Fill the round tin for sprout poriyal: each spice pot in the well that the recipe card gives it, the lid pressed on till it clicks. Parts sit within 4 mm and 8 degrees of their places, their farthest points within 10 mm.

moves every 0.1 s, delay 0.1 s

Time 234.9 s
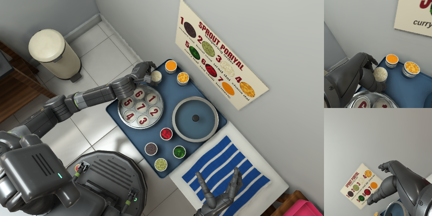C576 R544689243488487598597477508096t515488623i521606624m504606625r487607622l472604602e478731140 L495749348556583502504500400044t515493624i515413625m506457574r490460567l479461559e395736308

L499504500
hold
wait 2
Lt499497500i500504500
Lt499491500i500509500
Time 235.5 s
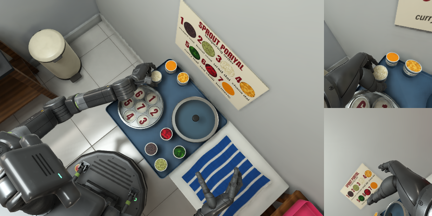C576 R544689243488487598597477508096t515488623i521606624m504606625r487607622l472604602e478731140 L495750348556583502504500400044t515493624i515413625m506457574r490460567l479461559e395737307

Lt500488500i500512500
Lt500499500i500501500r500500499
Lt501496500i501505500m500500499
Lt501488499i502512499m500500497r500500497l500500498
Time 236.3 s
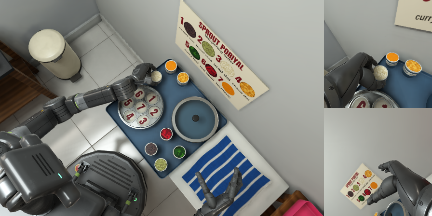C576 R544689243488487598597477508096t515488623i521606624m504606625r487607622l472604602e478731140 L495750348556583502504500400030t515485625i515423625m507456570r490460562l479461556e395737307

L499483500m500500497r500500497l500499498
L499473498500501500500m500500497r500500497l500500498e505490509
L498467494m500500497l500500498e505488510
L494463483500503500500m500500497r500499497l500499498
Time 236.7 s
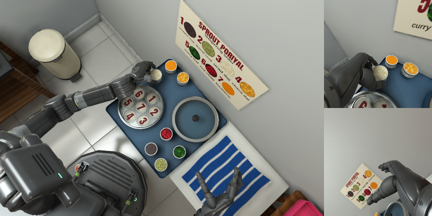C576 R544689243488487598597477508096t515488623i521606624m504606625r487607622l472604602e478731140 L495742347556583502503500400030t515484625i515423626m507456566r490460559l479460554e396734310

L490465471500505500500
L486474459500507500500m500499498l500499498
L485483452500507500500e490501503
L484492448499507500500r500499499l500499499e487501504
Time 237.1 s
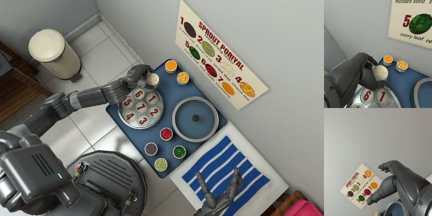C576 R544689243488487598597477508096t515488623i521606624m504606625r487607622l472604602e478731140 L490731333556583498496500400030t515484625i515423626m506456563r490459557l478459551e394734310

L483496448500507500500e489503501
L483500446499508500500e493510493
L484502448500507500500r499498499e495512489
L486504454499507500500e495511489
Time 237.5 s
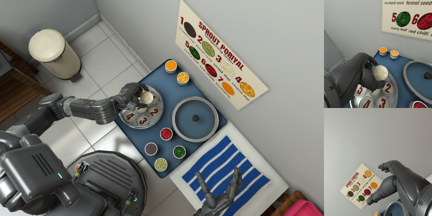C576 R544689243488487598597477508096t515488623i521606624m504606625r487607622l472604602e479731140 L484731313556583492486500401030t515484625i515423626m506455563r490458556l478458551e391736309

L488506461500507500500e495509490
L490508471499506501500e494508493
L493507480500505500500
L496504489
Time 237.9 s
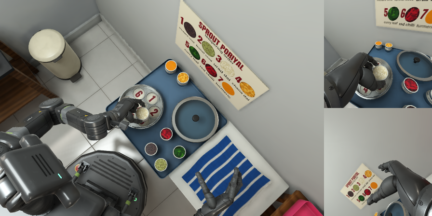C576 R544689243488487598597477508096t515488623i521606624m504606625r487607622l472604602e478731140 L480734300555583488479500402030t515484625i515423626m506455563r490457556l478458551e388740306

hold
hold
hold
L499508501
L499517500
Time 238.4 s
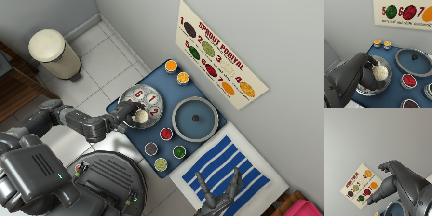C576 R544689243488487598597477508096t515488623i521606624m504606625r487607622l472604602e478731140 L480734299555583487478500403030t515484625i515423626m506455563r490457556l478458551e387740305

L498526500
L498527500
L499525500e486506495
L499520500e490504497
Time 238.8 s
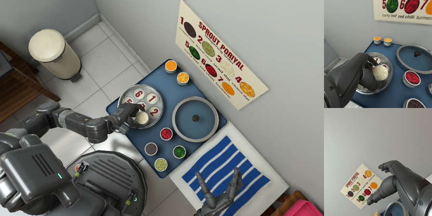C576 R544689243488487598597477508096t515488623i521606624m504606625r487607622l472604602e478731140 L480744299555583487478500403030t515484625i515423626m506455563r490457556l478458551e381744302

L499514500e493502497
L499509500
L499504500
hold
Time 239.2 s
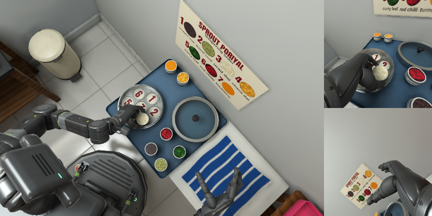C576 R544689243488487598597477508096t515488623i521606624m504606625r487607622l472604602e478731140 L480749299555583488478500403030t515484625i515423625m506455563r490457556l478458551e379744302

hold
Lt500489499i500511499
L499500500t499500500i499500500
L499499500t500501500i500499500
Lt500502500i501499500
L499498500t500502500i501499500
L500495500t500502500i500498500
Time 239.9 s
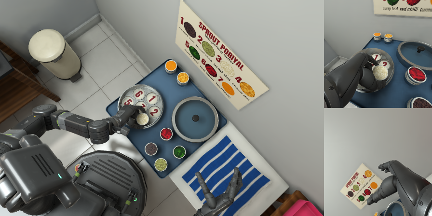C576 R544689243489487598597477508096t515488623i521606624m504606625r487607622l472604602e478731140 L480750299555583487478500403034t516487625i516420626m506455563r490457556l478458551e379744302

L500488499t500504500i500495500m500501504r500502504l501502502
L501481496i499496500m500500506r500501504l500501503
L504477488500503500500t499502500m500500506r500502507l501502506
L509476478500507501500m500500506l500501504e525494504
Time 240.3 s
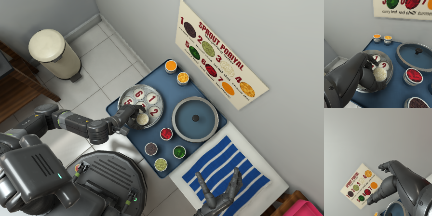C576 R544689243488487598597477508096t515488623i521606624m504606625r487607622l472604602e478731140 L480745298555583487477500403039t516490625i515416626m506456568r490458559l478459553e381744302

L514480466500511501500m500501505r500500503e529494500
L519486456500513501500r500500502l500500502e532495495
L521492450500515501500m500500502r500500502e532498490
L521496449501515501500e532498488
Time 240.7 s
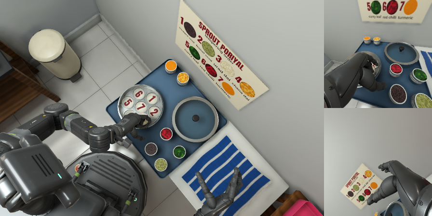C576 R544689243488487598597477508096t515488623i521606624m504606625r487607622l472604602e478731140 L486738284551583480463500407039t515491625i515416626m506457573r490459564l478460557e392742302

L521498450501515501500r500500502l501500501e530499486
L521500450500515500500e529493492
L520502454500515500500e527484503
L517504460500515501500l500501501e524478512
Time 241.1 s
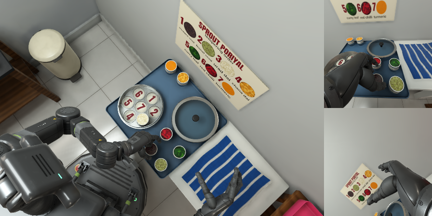C576 R544689243488487598597477508096t515488623i521606624m504606625r487607622l472604602e478731140 L495738261544584469443500418039t515491625i515416626m506456574r490459566l479460559e407739298

L513506468500513501500r500501500e520478513
L509508476500510501500e514482511
L505506487e507489507
Le503495503
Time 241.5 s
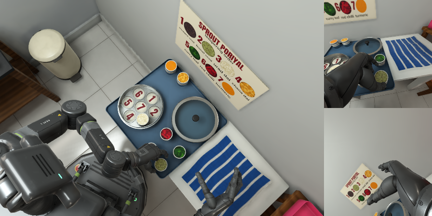C576 R544689243488487598597477508096t515488623i521606624m504606625r487607622l472604602e478731140 L500741251538585464432500426039t515491625i515416626m506456574r490460566l478461560e413732302

hold
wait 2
L499499500500501500500
L499499501
hold
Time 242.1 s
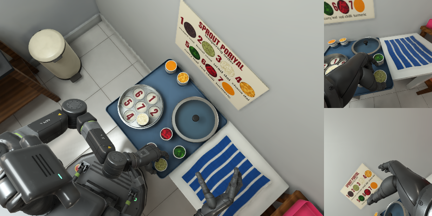C576 R544689243488487598597477508096t515488623i521606624m504606625r487607622l472604602e478731140 L500741251538585464432500427039t515491625i515416626m506456574r490460566l478461560e413732302

hold
hold
L499505500t500503500i500496500e498500502
L499512500e496498505
L499518501500499499500e496496508
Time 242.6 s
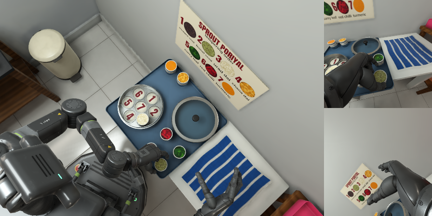C576 R544689243488487598597477508096t515488623i521606624m504606625r487607622l472604602e478731140 L500743251538585464432500427041t515492625i515414626m506456574r490460566l478461560e412731303

L499519501e495499506
L499515500
L500510500
L500505500
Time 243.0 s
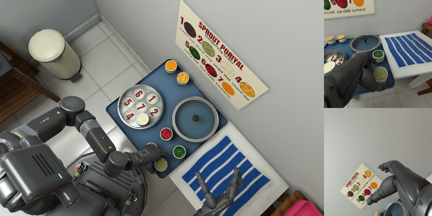C576 R544689243488487598597477508096t515488623i521606624m504606625r487607622l472604602e478731140 L500749251539585464432500427044t515493625i515412626m506456574r490460566l478461560e410732305

hold
L499499500
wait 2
L499499500t500496500i500504500
Lt500490500i500510500
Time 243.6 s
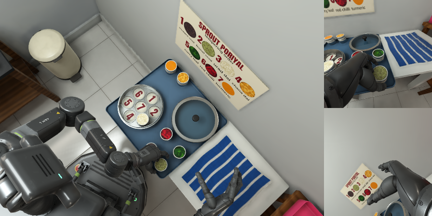C576 R544689243488487598597477508096t515488623i521606624m504606625r487607622l472604602e478731140 L500750251539585464432500426044t515493625i515412626m506456574r490460566l478461560e410732304

Lt500489500i500510500
Lt500496500i500506500
Lt501497499i501504499l501499499
Lt501489498i501512498m500500497r500500497l501499498
Lt502481497i502518497l501500497
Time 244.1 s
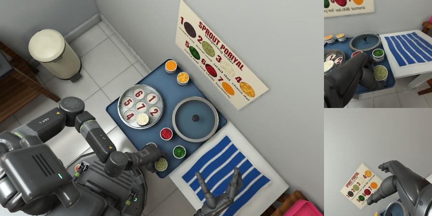C576 R544689243488487598597477508096t515488623i521606624m504606625r487607622l472604602e478731140 L500750251539585464432500426032t515486624i515421625m506456574r490460566l479461559e410732304

Lt502481497m500500497r500500497l501500497
L499495500t501479496i502520496m500500497r500500497
L499488500m500500497r500500497l500500498
L499479500i502521496m500500497r500500497l500500498
